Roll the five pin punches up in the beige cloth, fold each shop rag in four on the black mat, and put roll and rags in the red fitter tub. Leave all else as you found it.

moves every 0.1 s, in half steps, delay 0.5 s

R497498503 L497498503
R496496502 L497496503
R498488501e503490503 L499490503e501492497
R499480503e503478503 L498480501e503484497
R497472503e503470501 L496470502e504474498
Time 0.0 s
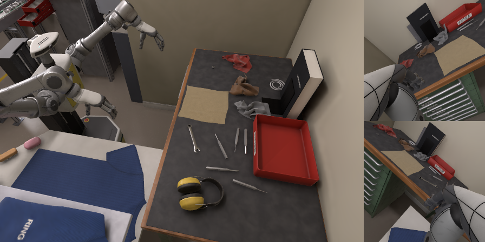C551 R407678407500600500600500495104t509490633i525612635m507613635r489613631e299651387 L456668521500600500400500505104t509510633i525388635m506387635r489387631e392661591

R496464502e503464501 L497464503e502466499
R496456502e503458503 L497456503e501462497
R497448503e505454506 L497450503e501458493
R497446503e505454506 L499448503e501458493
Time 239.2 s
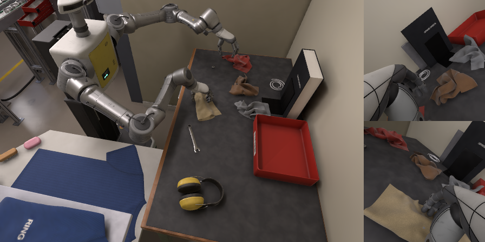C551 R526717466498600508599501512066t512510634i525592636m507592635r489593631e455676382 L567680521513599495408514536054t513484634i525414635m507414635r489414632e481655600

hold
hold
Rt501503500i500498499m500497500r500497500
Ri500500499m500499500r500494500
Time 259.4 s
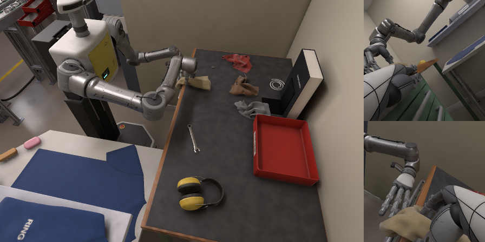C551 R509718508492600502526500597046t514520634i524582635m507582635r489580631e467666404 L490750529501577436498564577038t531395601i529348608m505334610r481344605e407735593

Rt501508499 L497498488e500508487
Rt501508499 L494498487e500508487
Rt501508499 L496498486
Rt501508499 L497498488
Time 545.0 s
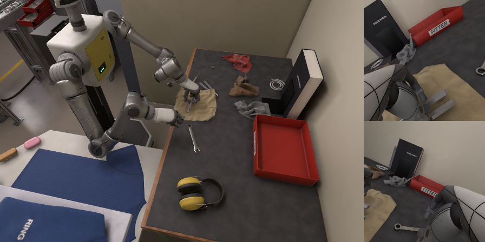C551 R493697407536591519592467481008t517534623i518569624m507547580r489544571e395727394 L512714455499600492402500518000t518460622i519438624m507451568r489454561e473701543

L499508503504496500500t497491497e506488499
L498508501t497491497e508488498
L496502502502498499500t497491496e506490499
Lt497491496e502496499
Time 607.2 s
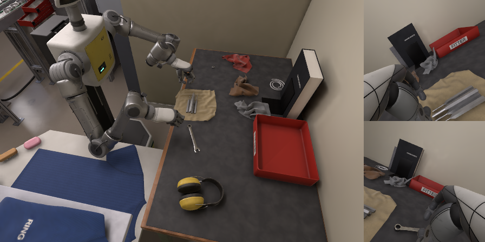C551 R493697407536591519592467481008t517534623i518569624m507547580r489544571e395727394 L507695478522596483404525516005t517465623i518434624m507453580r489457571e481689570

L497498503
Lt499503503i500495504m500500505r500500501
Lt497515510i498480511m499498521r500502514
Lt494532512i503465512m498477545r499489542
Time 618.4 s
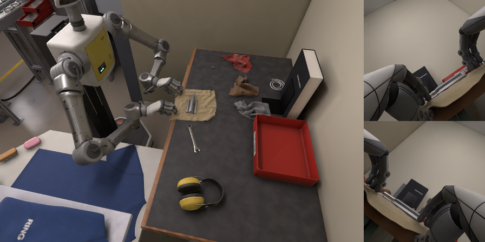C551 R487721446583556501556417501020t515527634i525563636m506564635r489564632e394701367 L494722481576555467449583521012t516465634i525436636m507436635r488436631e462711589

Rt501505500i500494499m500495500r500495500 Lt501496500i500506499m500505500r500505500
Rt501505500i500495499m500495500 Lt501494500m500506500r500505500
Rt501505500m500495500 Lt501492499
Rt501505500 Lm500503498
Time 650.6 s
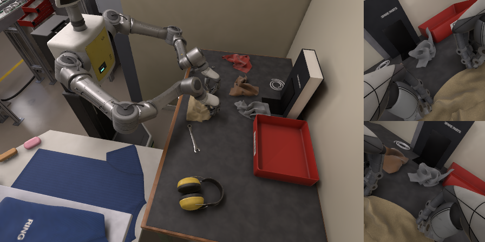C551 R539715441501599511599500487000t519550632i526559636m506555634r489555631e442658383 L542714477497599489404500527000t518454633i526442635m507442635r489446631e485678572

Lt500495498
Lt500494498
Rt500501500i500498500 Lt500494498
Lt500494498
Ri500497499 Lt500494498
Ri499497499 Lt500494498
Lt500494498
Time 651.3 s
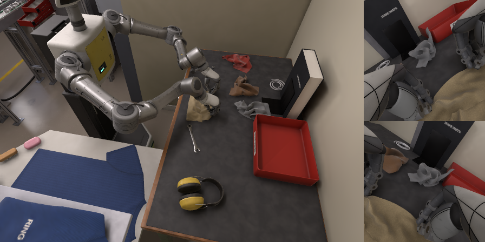C551 R539715441501599511599500487000t518547633i525558636m506556635r489555631e442658383 L542714477497599489404500527000t518454633i526442635m507442635r489446631e485678572

Rt500502500i499497499 Lt500494498
Lt500495498
Lt500495498
Lt500494498
Lt500494498
Lt500494498
Lt500494498
Lt500494498
Lt500494498
Lt500494498
Rt500501499 Lt500495498
Lt500495498
Lt500494498
Lt500494498
Lt500494498
Lt500494498
Rt500502500 Lt500494498
Rt500502500 Lt500494498
Rt500502500 Lt500494498
Rt500502500 Lt500495498
Lt500495498
Rt500501499 Lt500494498
Rm500499500 Lt500494498
Lt500494498
Lt500494498
Lt500494498
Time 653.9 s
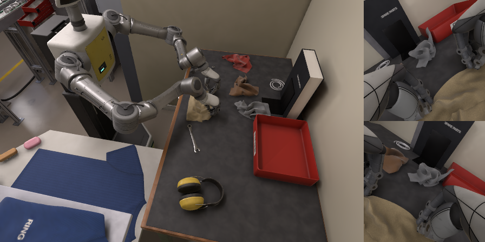C551 R539715441501599511599500487000t518547634i525558636m506556635r489555631e442658383 L542714477497599489404500527000t518454633i525442635m507442635r489446631e485678572

Rt500502500 Lt500494498
Lt500494498
Lt500495498
Lt500495498
R498496501t499495500i500503500m501506500r500507501 L496496502t500494498
R501492502t497483501i500513501m501519502r500515501 L496492502t500494498
R501488502t496475501i500520500m500523501r500520500 L495490502t500494498
R501488502t496478500i499515499m500515499r500520500 L494488501t500494498
R503488501i500513499m500510499r500513499 L494488501t500494498
R503486503 L494488501t500494498
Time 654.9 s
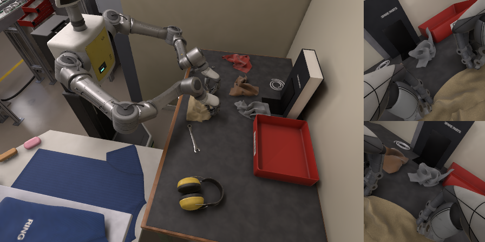C551 R539715441501599511599500487000t518547634i525558636m506555635r489555631e442658383 L542714477497599489404500527000t518454633i525442635m507442635r489446631e485678572

R503486503m500504500 L492488502t500494498
R503486503r500501500 L492488502t500495498
R503486503 L493488503498502501500t500495498
R502486504502498499500 L493488503496502502500t500494498
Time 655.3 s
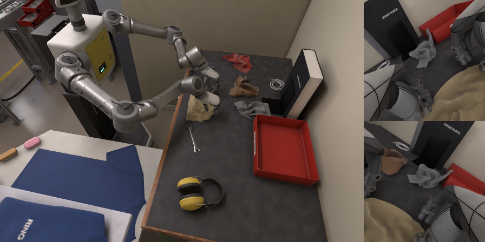C551 R539713441501599511599500487037t514523634i525575635m507577635r489578632e442657384 L542712477497599489404500527000t518454633i526442635m507442635r489446631e485677573

R502488505502496499500 L493488503496502502500t500494498
R502488504504494498500 L492488502495504502500t500494498
R502488505504492500500 L492490502495506502500t500494498
R501490506506492499500 L492490502494504501500t500494498
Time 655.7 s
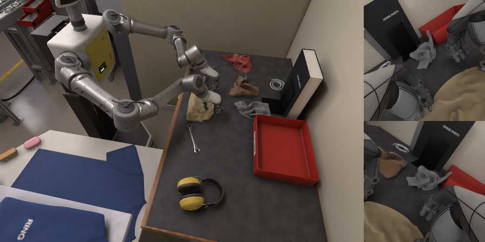C551 R541710442501599511599500487045t514520634i525581635m507581635r489582631e443656385 L540710477497599489404500527000t518454633i526442635m507442635r489446631e486676573

R501490506505494498500 L492490502494504501500t500494498
R500492504504494498500 L492490502495504502500t500495498
R500492504504494500500 L493492503495504502500t500495498
R500494504 L495494502t500495498
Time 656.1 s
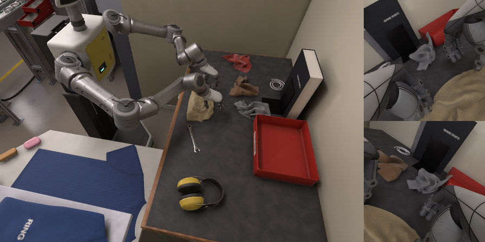C551 R542708442501599513600500491045t514520634i525581635m507581635r489582631e443655385 L539708478495599486404500530000t518454633i526442635m507442635r489446631e485676575

R499496503 L496496502498500501500t500494498
Lt500494498
Lt500494498
Lt500494498
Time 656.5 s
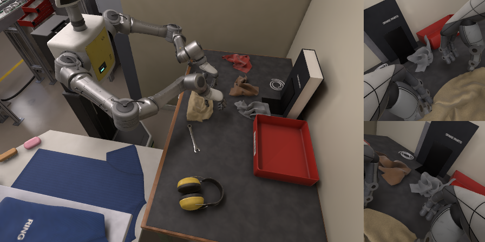C551 R542706444501599516600500496045t514520634i525581635m507581635r489582631e443654384 L538706478494598482405500533000t518454633i526442635m507442635r489446631e485677578

Lt500494498
R496498502500498500500 Lt500494498
R497500503499498503500 Lt500495498
R498500505499496507500 Lt500495498
R501502511496494511500 Lt500495498
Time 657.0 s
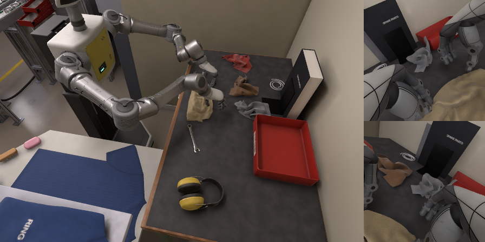C551 R543706444500598517600500497045t514520634i525581635m507581635r489582631e443654384 L537706478493598480406500533000t518454633i525443635m507442635r489446631e485677578

R502502514495492513500 Lt500494498
R502502514494492516500 Lt500494498
R501504513496492515500t500502500i500499500m500499500r500499500 Lt500494498
R500502513496492515500t500504500i500498500 Lt500494498
R500502513496492515500t500501500i500499500 Lt500494498
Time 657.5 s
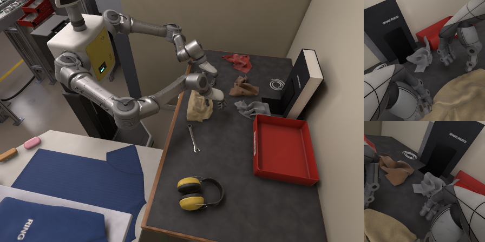C551 R543707446494599516600506501045t514520634i525581635m507581635r489582631e445653386 L537706478493598480406500533000t518454633i525443635m507442635r489446631e485677578

R501502513494494516500e524488544 Lt500494498
R501504513494492516500e526490547 Lt500494498
R501504513496492515500e523494546 L498498501t500495498
R499506512496492515500t500501500i500499500m500499500r500499500 Lt500495498
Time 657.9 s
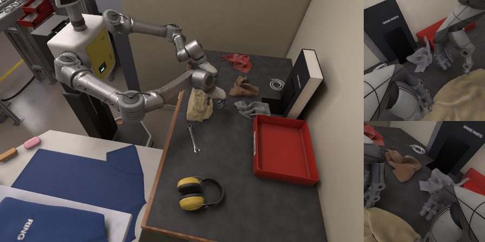C551 R543708448482598512598517506043t514521634i525581635m507581635r489581631e449651393 L537706478493598480406500533000t518454633i525443635m507442635r489446631e485677578

R500506509493494514500m499500500r500497500 Lt500494498
R500508509495494513500t500508499i499496500m500498500 Lt500494498
R497516508498496514500t500502500i500498500m500498500 Lt500494498
R498522505498498514500t500504500i500498500 Lt500494498
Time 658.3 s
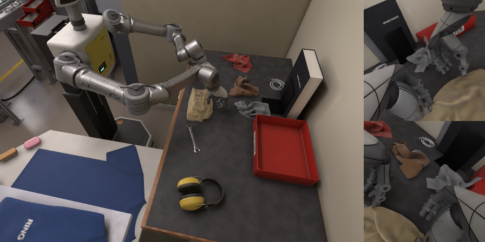C551 R543709451469595507595530512043t514521634i525580635m507580635r489581631e454648401 L537706478493598480406500533000t518454633i525443635m507442635r489446631e485677578

R497520503498498510500t500509498i500494499m500496499 Lt500494498
R496512502499500507500t500499500i500499500m500500501 Lt500494498
R496504500i500501500m500500501 Lt500495498
R496500500m500501501 Lt500495498
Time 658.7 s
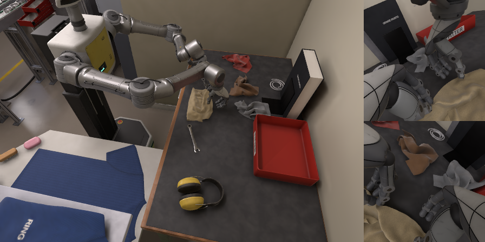C551 R543712452459591504591540514036t515526633i525577635m506579635r489578631e458649410 L537706478493598480406500533000t518454633i525443635m507442635r489446631e485677578

Lt500495498
Lt500494498
Lt500494498
Lt500494498
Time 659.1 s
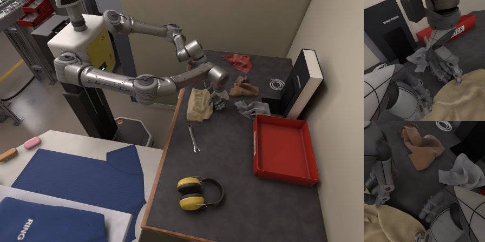C551 R543715452454588503588546514033t515527633i525575635m506577636r489578631e460651416 L538706478493598480406500533000t518454633i525443635m507442635r489446631e485677578

Lt500494498
R495498498 Lt500494498
Lt500494498
Lt500494498
Lt500495498
Lt500495498
R496498500499500503500t500502500i500498500m500497499r500497500 Lt500494498
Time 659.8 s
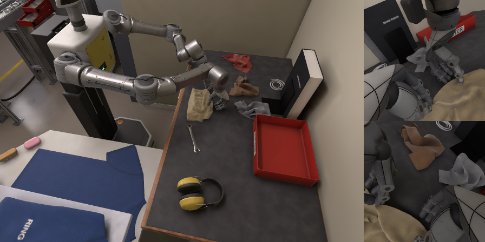C551 R543715452454589503588545514036t514525634i525577635m506577636r489578631e460651415 L538706478493598480406500533000t518454633i525443635m507442635r489446631e485677578

R496498500500498509500t500504500i500499500m500498499 Lt500494498
R494498501498498514500t500500501m500498500r500499500 Lt500494498
R492500502496498515500t500502500i500497500m500497500r500498500 Lt500494498
R492500502497498517500t501503500i500496500m500496500r500496500 Lt500494498
R493498499499498516500t501505500m500495500 Lt500494498
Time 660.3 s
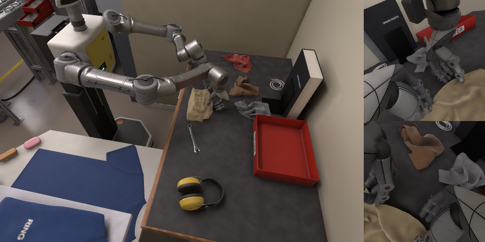C551 R543715452453588503588546514036t514525634i525577635m506577636r489577631e460651416 L537706478493598480406500533000t518454633i525443635m507442635r489446631e485677578

R489498501499498512500i500496500r500496500e510508618 Lt500495498
Rt500503500i500499500m500499500e502506572 Lt500495498
Rt501509498i499495499m500497499 Lt500495498
Rt500501500i500499500m500499500 Lt500494498
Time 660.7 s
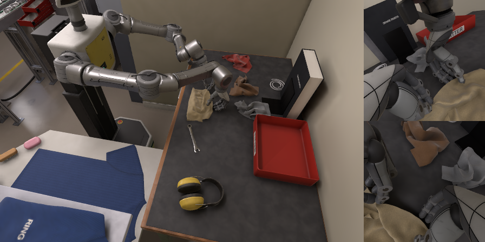C551 R542715452442581501580558514028t515528634i525573635m506572635r489573631e464651428 L537706478493598480406500533000t518454633i525443635m507442635r489446631e485677578

Rt500503499i500498500m500499500 Lt500494498
Rt499496501i501501501m500501501 Lt500494498
Rm500501500 Lt500494498
Ri500501500 Lt500494498
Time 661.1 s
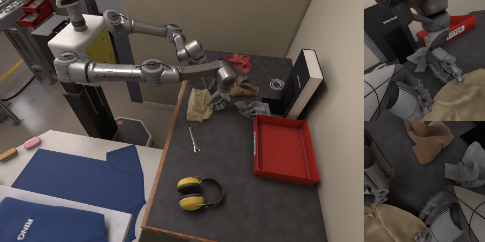C551 R542715452439579500578561515021t516533634i525570635m506570635r489570631e465652443 L538705478493598480406500533000t518454633i525443635m507442635r489446631e485677578

Rt500500501i500499500m500499500r500499500 Lt500494498
R488496499501500497500t500503500i499497500r500498500e497502460 Lt500494498
R484498499500502496500t500501500i500499500r500499500e493500417 Lt500495498
R478500495500502496500t500502500r500497500 Lt500495498
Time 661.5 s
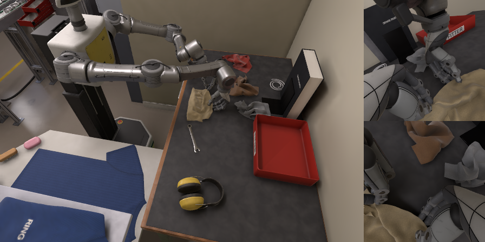C551 R542715452439579500578561515021t516532634i525569636m506569635r489570631e465652443 L538706478493598480406500533000t518454633i525443635m507442635r489446631e485677578

R479500497502500495500t501506498i500497499m500498499r500494500 Lt500494498
R484498499501500493500t500501500i500499500m500498500r500499500 Lt500494498
R487498500503502492500t500502500m500499500r500498500 Lt500494498
R488496499502502490500t500505499i500498500m500499500r500498500 Lt500494498
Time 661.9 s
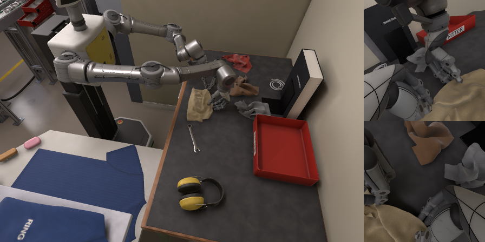C551 R541715452440580500579559514018t516534634i525567635m506569635r489569631e464651433 L538706478493598480406500533000t518454633i525443635m507442635r489446631e485677578

R490496498503502488500t500499500i500499500m500499500r500499500 Lt500494498
R488496497503502483500t500502500i500496500m500495500r500496500 Lt500494498
R488496497502502481500t500501501i500496500r500495500 Lt500495498
R491496500503500488500i500496500m500495500 Lt500495498
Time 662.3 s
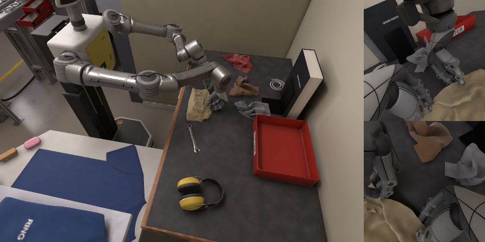C551 R539716452444583500582555514014t516536634i525566635m506567635r489566631e462651420 L537706478493598480406500533000t518454633i525443635m507442635r489446631e485677578

Rt501503500i500495500m500495500r500495500 Lt500495498
Rt501504500i500496500m500495500r500495500 Lt500494498
Rt501504500i500495500m500495500r500495500 Lt500494498
Rt501504500i500495500m500495500r500495500 Lt500494498
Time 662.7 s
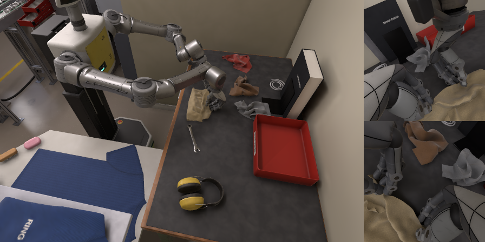C551 R538715451454589502588545514009t517538634i525563635m506563635r489562631e458651408 L537706478493598480406500533000t518454633i525443635m507442635r489446631e485677578

Rt501504500i500495500m500495500r500496500 Lt500494498
Rt501505500i500494499m500495500 Lt500494498
Rt501506500 Lt500494498
R497498499t501507499 Lt500494498
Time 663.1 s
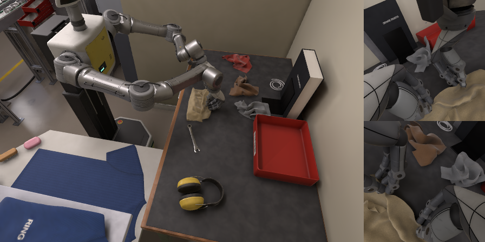C551 R538715452456590503589543514000t517543634i525558636m506557635r489555631e457651407 L538706478493598480406500533000t518454633i525443635m507442635r489446631e485677578

Rt502514495i497491497m500496498 Lt500495498
Rt503525490i495484494m499492496 Lt500495498
Rt504532485i494480491m499490495 Lt500494498
Rt504532485 Lt500494498
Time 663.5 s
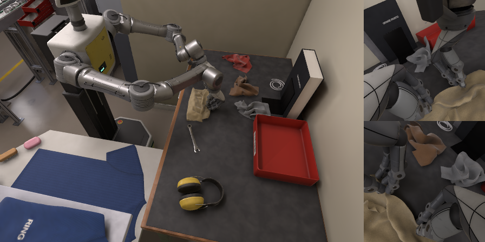C551 R537715452456590503589543514000t517543636i526556636m506552636r489552631e457651407 L537706478493598480406500533000t518454633i525443635m507442635r489446631e485677578

Rt504531485 Lt500494498
Rt504531485 Lt500494498
Rt504530486m499495497 Lt500495498
Rt504530486 Lt500495498
Rt503528487 Lt500495498
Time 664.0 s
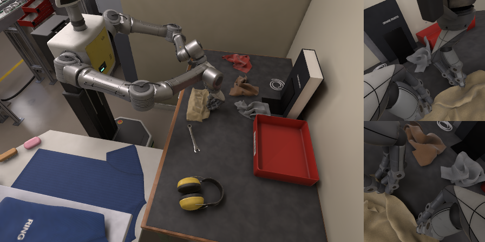C551 R538715451456590503589543514000t518545635i525555636m506548634r489551631e457651407 L537706478493598480406500533000t518454633i525443635m507442635r489446631e485677578

Rt503527487 Lt500494498
Rt503526487 Lt500494498
Rt503526487 Lt500494498
Rt503526487 Lt500494498
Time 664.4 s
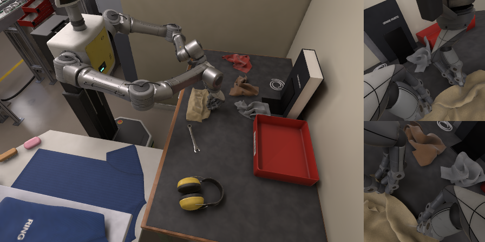C551 R538716452456590503589544515000t518549634i526557637m505546633r489551631e457651407 L538706478493598480406500533000t518454633i525443635m507442635r489446631e485677578

Rt503526487 Lt500494498
Rt503525487i495479491m501498498 Lt500494498
R499496498t501513493i497489495m501507501r499508501 L496496500t500495498
R502492499501502497500t497488500i500510500m501525504r500519502 L494494501t500495498
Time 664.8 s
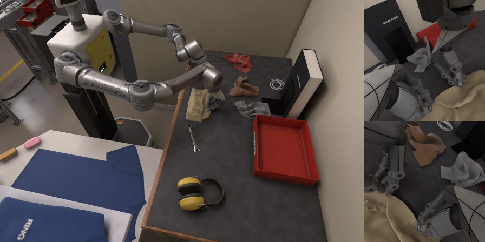C551 R537715451456590503589543515000t518550634i526558637m505545633r489551631e457651407 L537706478493598480406500533000t518454633i525443635m507442635r489446631e485677578

R506490499t495471501i500520500m501532505r500532502 L493492503t500494498
R508488498503500497500i500523499m501532503r500523500 L491490504t500494498
R508486498t496475500i499516498m500517499r500511498 L490492502t500494498
R507486497504500498500t498489500i499509499m500509499r500505498 L492492502t500495498
R505484496505502496500t499496500 L493490503t500495498
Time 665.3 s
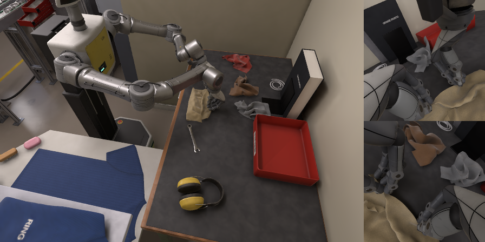C551 R538715451456590503589543514000t519550633i526560637m506550632r488559632e457651407 L537705478493598480406500533000t518454633i525443635m507442635r489446631e485676578

R500484496506502493500i500502500m500502500 L491490504t500495498
R496484495505502491500e495494485 L488492503t500494498
R494486496504504489500 L488492503t500494498
R494486496506506489500 L491492504t500494498
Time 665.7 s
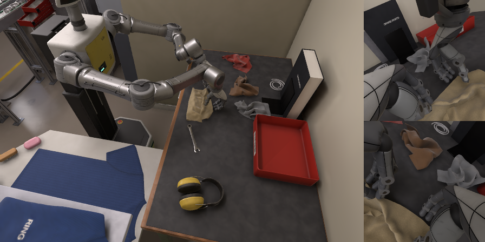C551 R541713451458590505590541515047t513518634i525582635m507582635r489581632e457650408 L536704479493598480406500533000t518454633i525443635m507442635r489446631e485676579

R494484496507504490500 L490492502t500494498
R491484495507504490500 L488496503t500494498
R490484498506504489500 L488496503t500494498
R489484496506506489500 L489494505t500495498
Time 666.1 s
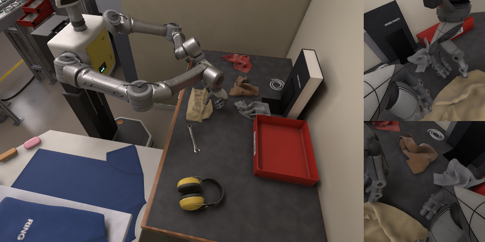C551 R541710450464593509593535514050t513518634i525584635m507584635r489584631e455649402 L534703479493598480406500533000t518454633i525443635m507442635r489446631e485676580

R491482495507506490500 L489494505t500495498
R492482497507504490500 L488496503t500495498e498496505
R490484498506504489500 L488496503t500494498e498496505
R490484498506504489500 L489496505t500494498e499498503
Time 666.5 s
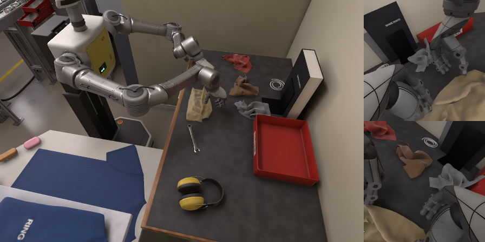C551 R540707450472595514596527513050t513518634i525584635m507584635r489584631e451649396 L532702480493598480406500533000t518454633i525443635m507442635r489446631e484676581

R491484495507504490500 L489496505t500494498
R492486497506504493500 L491494504t500494498
R493490499504502494500 L493496503t500494498
Lt500495498
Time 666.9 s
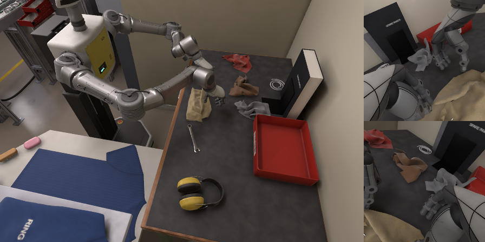C551 R539703449480596519598518510050t513518634i525584635m507584635r489584631e447648390 L530701481493598480406500533000t518454633i525443635m507442635r489446631e484675582

Lt500495498
Lt500495498
Lt500494498
Rt501503500i500499500m500498500r500498500 Lt500494498
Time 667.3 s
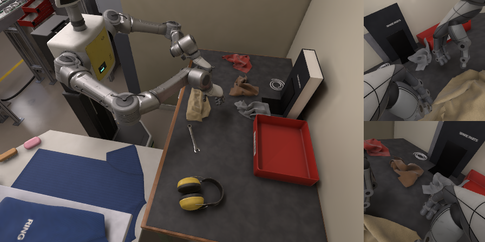C551 R538701449487596523599512508050t513518634i525584635m507584635r489584631e444649385 L529700482493598480406500533000t518454633i525443635m507442635r489446631e484675583

R498498505498498501500t500502499m500499500r500496500 Lt500494498
R498500510495496504500t501507499i500497500m500499500 L496498502498502501500t500494498
R499500516494494507500t500502500i500499500m500499500r500499500 L496498502496502500500t500494498
R499500522493490508500t500499500m499500500r500499500 L497498503496500500500t500495498
R500500524491488509500t500505500i500496500m500497500 L497500503496500500500t500495498
R500500524491488509500t500499500i500499500m500499500 L496498502496500500500t500495498
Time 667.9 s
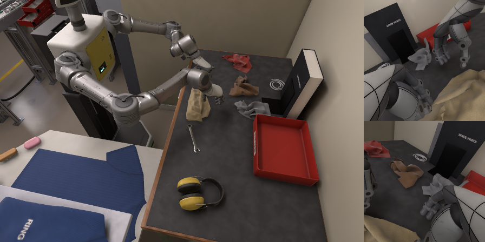C551 R538701449487596523599512508048t513519634i525583635m507583635r489584631e444649386 L529700482493598480406500533000t518454633i525443635m507442635r489446631e484675583

R499502522491490509500t500502500i500499500 L496498502496500500500t500494498
R499500522491490509500t500498500i500500501m500499500 L498498501496500500500t500494498
R499500522491488509500t500499500i500499500 L498498501496500500500t500494498
R500500524491488509500i500499500 L496498502496500500500t500494498
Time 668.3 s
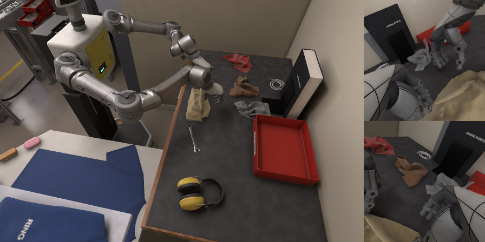C551 R538701452480596518598517513044t514521634i525582635m506582635r489581631e448647391 L529700482493597478406501534000t518454633i525443635m507442635r489446631e483676585

R498502525491490509500t500499500 L496498502496500500500t500494498
R497502523489490509500 L496498502496500500500t500494498
R498502521491488509500 L498498501496500500500t500495498
R500502520491488509500 L498498501496500500500t500495498
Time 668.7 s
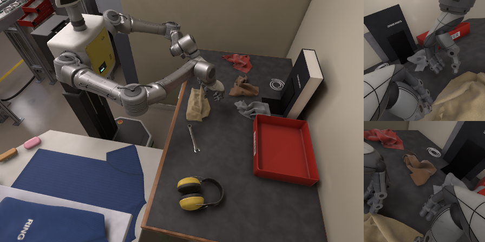C551 R538702457472596508594526521041t514523634i525580636m506580635r489580631e453645399 L528700482493596474406502534000t518454633i525443635m507442635r489446631e482677586

R499504516492490510500 L496500502496500500500t500495498
R498504514492490510500 L496500502496500500500t500494498
R497510512492492510500 L498498501496500500500t500494498
R498516510493496514500 L498496501496500500500t500494498
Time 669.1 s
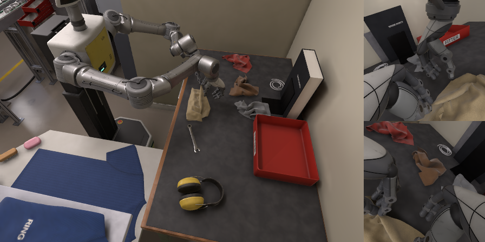C551 R538703461465594500591534526041t514522634i525579635m506580635r489580631e457644408 L528700482493596471406503534000t518454633i525443635m507442635r489446631e481679587

R498520505494500516500 L496498500496500500500t500494498
R496522502494500516500 L496500500496500500500t500495498
R495522498493500514500 L496498500496502500500t500495498
R492520497495500513500 L496498500496502500500t500494498
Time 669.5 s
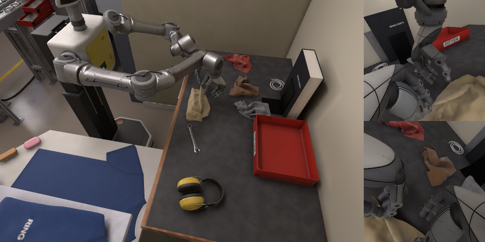C551 R538704464458590491585543531041t514522634i525579635m506580635r489580631e461644418 L528701482492595468406504534000t518454633i525443635m507442635r489446631e480680589

R488516497496498511500 L496498500496500500500t500494498
R482514495495498509500 L497498499496500500500t500494498
R477512493 L497498499496500500500t500495498
R473508488e497500470 L497498499496500502500t500495498
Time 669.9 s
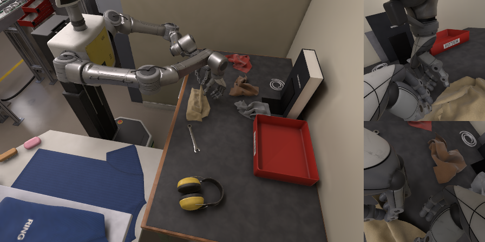C551 R538709465446583487578555529041t514522634i525579635m506580635r489580631e464647429 L528700482492593465406505534000t518454633i525443635m507442635r489446631e480681590

R473502488 L497498499496500502500t500495498
R479500492 Lt500494498
R486500498501500502500 Lt500494498
Lt500494498
